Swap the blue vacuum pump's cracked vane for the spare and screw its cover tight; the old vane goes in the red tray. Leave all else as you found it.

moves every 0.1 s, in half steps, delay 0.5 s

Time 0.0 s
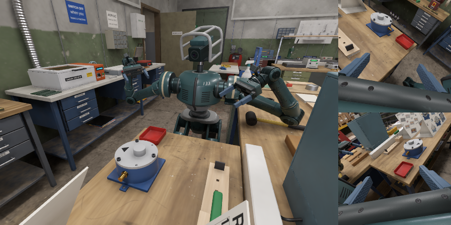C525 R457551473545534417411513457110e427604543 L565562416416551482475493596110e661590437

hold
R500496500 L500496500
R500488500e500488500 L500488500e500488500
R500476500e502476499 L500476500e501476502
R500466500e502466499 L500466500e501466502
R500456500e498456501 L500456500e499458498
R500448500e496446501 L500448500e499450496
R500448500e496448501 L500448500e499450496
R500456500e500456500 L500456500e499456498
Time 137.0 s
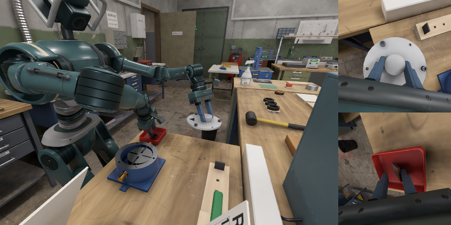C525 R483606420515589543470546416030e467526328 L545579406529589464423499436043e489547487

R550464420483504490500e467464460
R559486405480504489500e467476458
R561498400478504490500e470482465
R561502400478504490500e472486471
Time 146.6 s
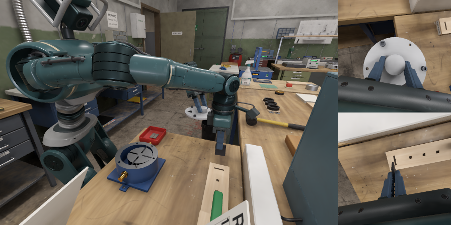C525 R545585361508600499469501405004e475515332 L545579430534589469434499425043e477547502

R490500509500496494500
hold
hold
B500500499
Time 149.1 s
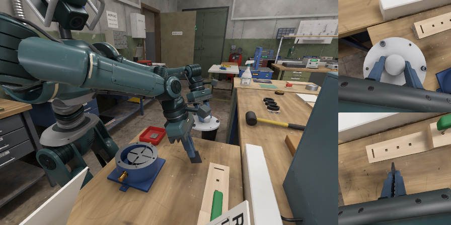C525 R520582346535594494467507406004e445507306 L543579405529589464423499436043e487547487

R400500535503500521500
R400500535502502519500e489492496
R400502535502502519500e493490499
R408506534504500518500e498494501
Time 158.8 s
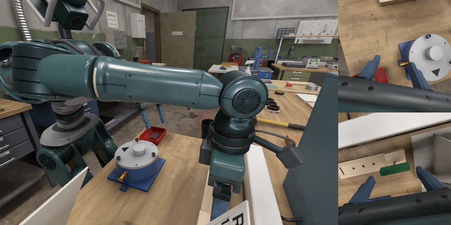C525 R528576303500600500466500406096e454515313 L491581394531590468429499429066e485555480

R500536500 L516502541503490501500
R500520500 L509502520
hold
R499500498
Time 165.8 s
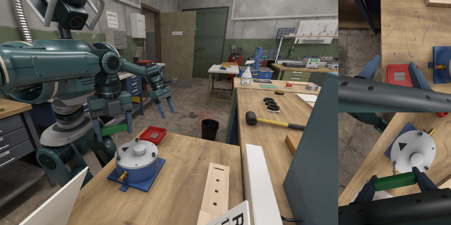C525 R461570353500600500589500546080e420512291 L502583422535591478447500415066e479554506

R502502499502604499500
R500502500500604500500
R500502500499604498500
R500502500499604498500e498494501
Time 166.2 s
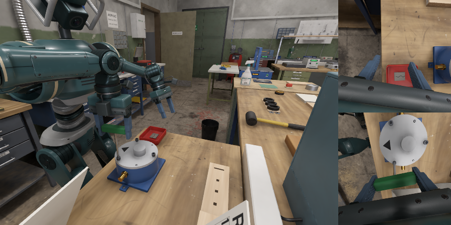C525 R462570352500600500596500471080e419511291 L502583422535591478447500415066e479554506

R500502500501604497500
R500502500502604499500
R500502500500604500500e497492499
R500502500500604500500
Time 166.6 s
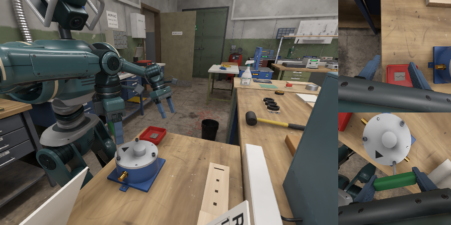C525 R462570352499600500547500412080e419510291 L502583422535591478447500415066e479554506

R500502500499604498500
R500502500499604498500
R500502500499604498500e498494501
R500502500500604500500
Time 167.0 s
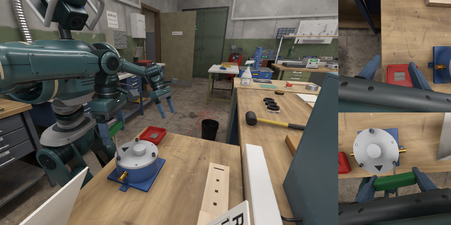C525 R461570352500600500472500404080e418510291 L502582422535591478447500415066e479554506

R500502500500598500500
R500502500500562500500
hold
hold
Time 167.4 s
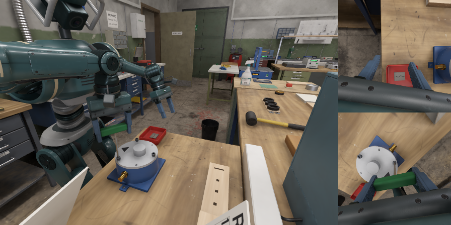C525 R461570352500600500412500452080e418509291 L502583422535591478447500415066e479554506

R500502500500500500500
hold
hold
R500494500500482500500
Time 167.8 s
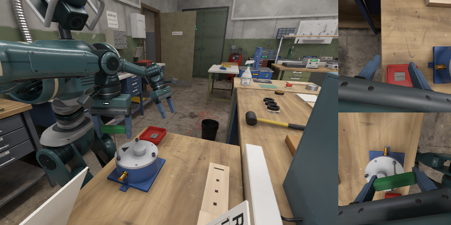C525 R461570352499600500400499506080e418508291 L502582422535591478447500415066e479554506

R500488500500460500500
R500488500500430500500e498494501
R500492500500404500500e497496499
R502496499500396500500e500502500
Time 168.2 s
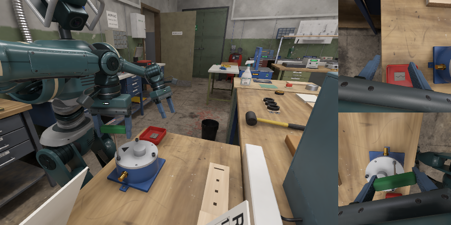C525 R461570352499600500400499507080e418508291 L502582422535591478447500415066e479554506

R502500499500398500500
R502500499501398502500
R502500499501398502500
R501500502500398500500e502502499
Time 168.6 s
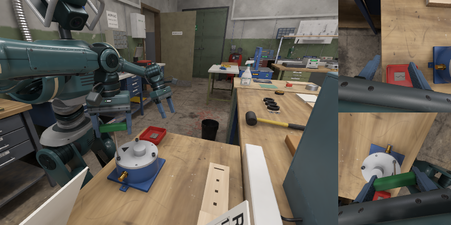C525 R461568352500600500405500468080e418508291 L502582422535591478447500415066e479554506

R501500502502398499500
R501500502500396500500
R500500500500396500500e500502500
R500500500500398500500
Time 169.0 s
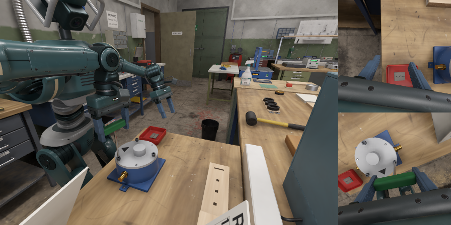C525 R461568352499600500454500411080e418509291 L502582422535591478447500415066e479554506

R501500502501398502500
R501500502501398502500e502502499
R500500500500398500500
R498498501500398500500
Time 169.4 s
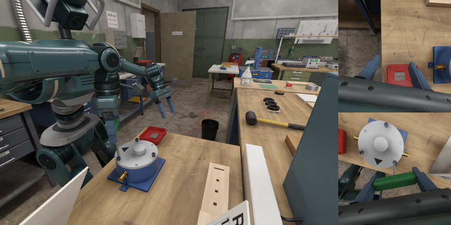C525 R462568352500600500529500404080e419510291 L502583422535591478447500415066e479554506

R498500501500398500500
R500500500501396502500e503500503
R500500500501396502500
R500498500500398500500
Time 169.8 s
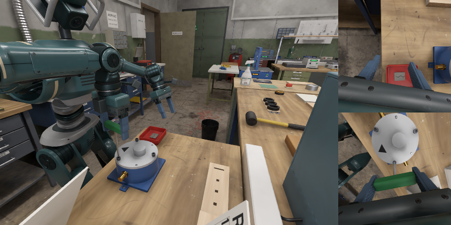C525 R462568353500600500587500451080e419511291 L502583422535591478447500415066e479554506

R498500501500398500500
R498500501500398500500e500500500
R500500500500398500500
R500498500500398500500
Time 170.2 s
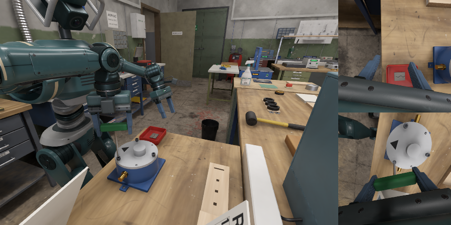C525 R462568353500600500597500526080e419512291 L502582422535591478447500415066e479554506

R500500500501396502500
R499500498501396502500e501502502
R499502498500402500500
R498508501500424500500
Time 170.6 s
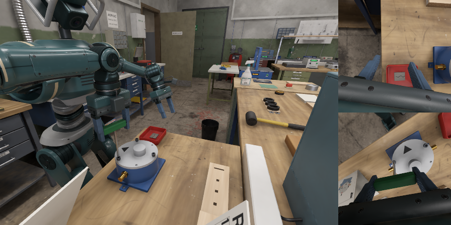C525 R461568353500600500552500586080e419512291 L502582422535591478447500415066e479554506

R498514501500450500500
R500512500500476500500
R500508500500492500500
hold
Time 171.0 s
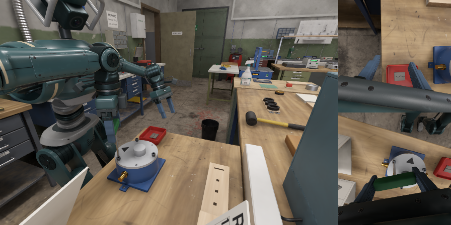C525 R461568352499600500478499597080e419513290 L502583422535591478447500415066e479554506

hold
R500502500500546500500e497492499
R501502502500592500500
R501502502500610500500
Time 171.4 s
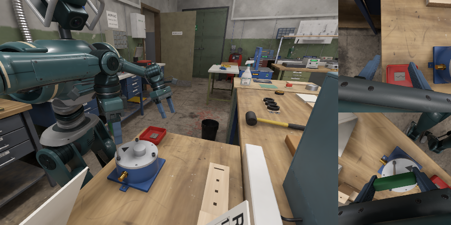C525 R461570352500600500448500585080e419515290 L502582422535591478447500415066e479554506

R501502502502610499500
R501502502502610499500e498496501
R501502502500610500500
R501502502500610500500
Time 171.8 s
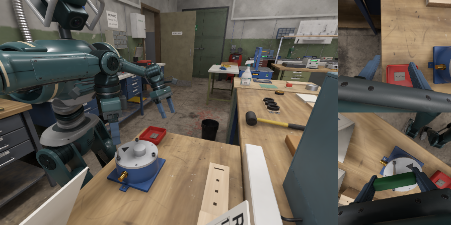C525 R461570352500600500468500595080e419514290 L502582422535591478447500415066e479554506

R501502502502610499500e498496501
R500502500501610497500
R501502502501610497500
R501502502502610499500e495494498
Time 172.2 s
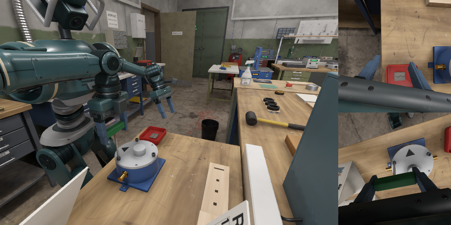C525 R461570353500600500547500588080e420513291 L502583422535591478447500415066e479554506

R503502501502610499500
R501502502502610499500
R500502500501608497500
R500502500501608497500
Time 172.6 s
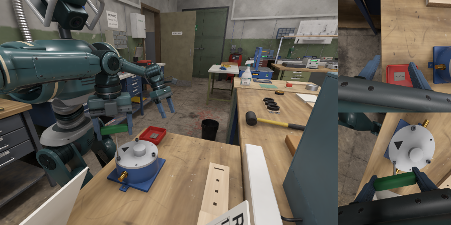C525 R461570353500600499597500525080e420512291 L502582422535591478447500415066e479554506

R500502500502610499500e496494500
R500502500502610499500
R501502502501610497500
R501502502501608497500
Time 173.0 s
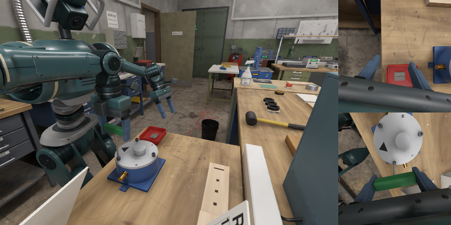C525 R462570352499600499584500446080e420511291 L502583422535591478447500415066e479554506

R500502500502608499500e496496502
R500502500502610499500
R500502500499610498500
R501502502499610498500e500494500
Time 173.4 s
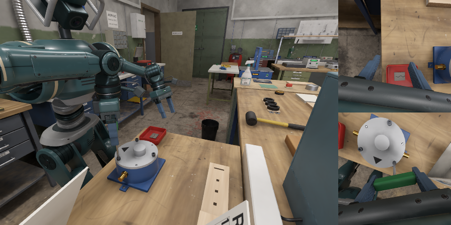C525 R461570352500600500519500402080e419511291 L502582422535591478447500415066e479554506

R500502500501610497500
R500502500501610497500
R501502502500602500500e500494500
R501502502500564500500
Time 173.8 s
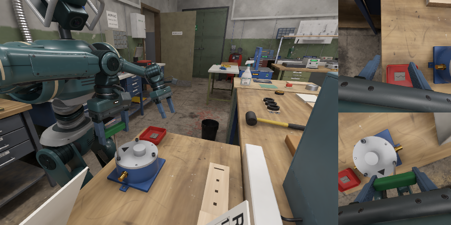C525 R461570352499600500441500419080e419510291 L502583422535591478447500415066e479554506

hold
hold
hold
R500494500500484500500
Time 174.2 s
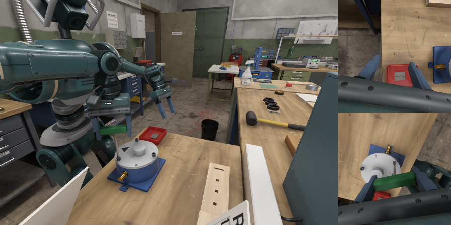C525 R461570352500600500401500487080e418510291 L502582422535591478447500415066e479554506

R500488500500462500500
R502488499502430499500
R502494499503404501500
R502498499501396502500e499500498
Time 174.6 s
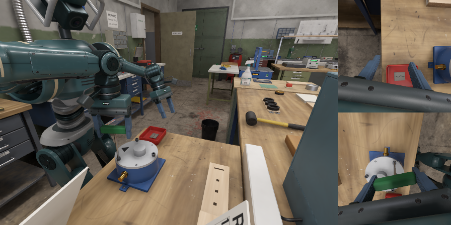C525 R461570352500600500400500506080e419509291 L502582422535591478447500415066e479554506

R502498499500396500500
R500498500500396500500
R500500500500398500500
R501500502500398500500e503500501
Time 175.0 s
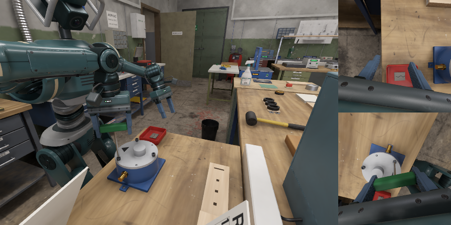C525 R461568352500600500405500468080e418509291 L502582422535591478447500415066e479554506

R501500502500398500500
R501500502500396500500
R500500500500398500500e500502500
R500500500500398500500
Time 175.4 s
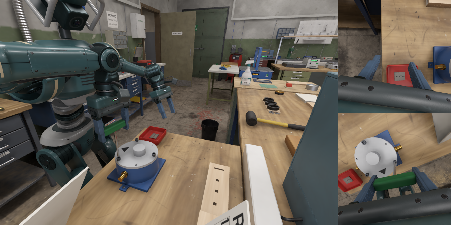C525 R461568352500600500455500411080e418510291 L502582422535591478447500415066e479554506

R501500502500398500500
R501500502501398502500
R500500500501398502500e500500500
R500500500500398500500
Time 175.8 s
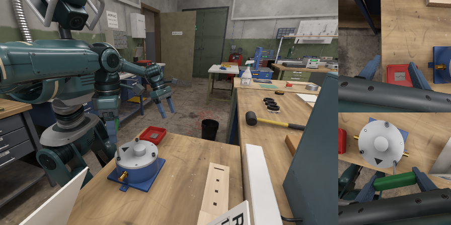C525 R462568352500600500530500405080e419511291 L502583422535591478447500415066e479554506

R498498501500396500500
R498500501500396500500
R500500500501398502500e499500498
R500500500501398502500
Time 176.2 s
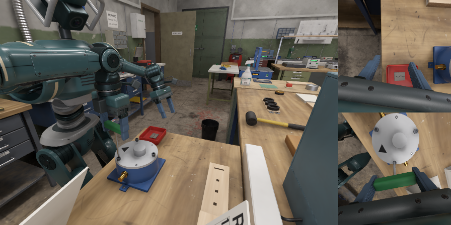C525 R462568353500600500587500452080e419512291 L502583422535591478447500415066e479554506

R500498500500398500500
R498500501500398500500
R498500501500398500500e500500500
R500500500500398500500
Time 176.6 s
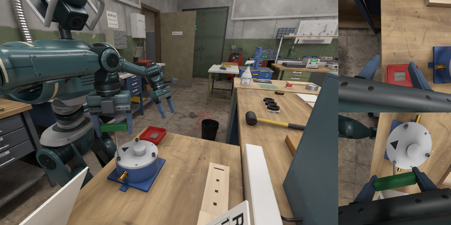C525 R461568353500600500596500527080e419513291 L502582422535591478447500415066e479554506

R500500500500398500500
R499500498501398502500
R499500498500402500500e498500501
R500508500500422500500
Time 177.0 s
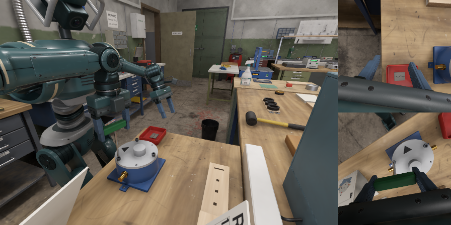C525 R461568353500600500551500586080e419514291 L502582422535591478447500415066e479554506

R498514501498448501500
R498512501500476500500
R499512498500492500500
hold
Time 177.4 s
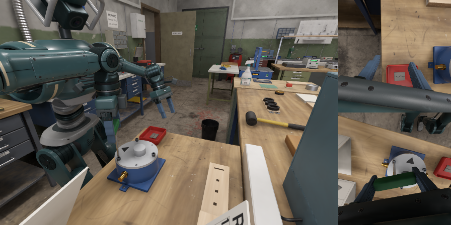C525 R461568353500600501478499598080e419515290 L502583422535591478447500415066e479554506

hold
R500502500
R500494500
hold
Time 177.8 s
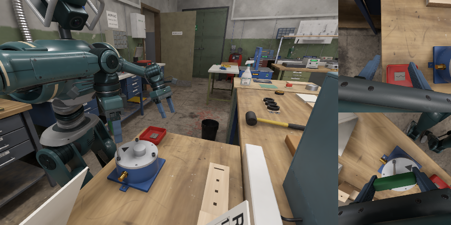C525 R461569353501600500448500585080e419515290 L502582422535591478447500415066e479554506

hold
R500506500
R500514500
R499512498
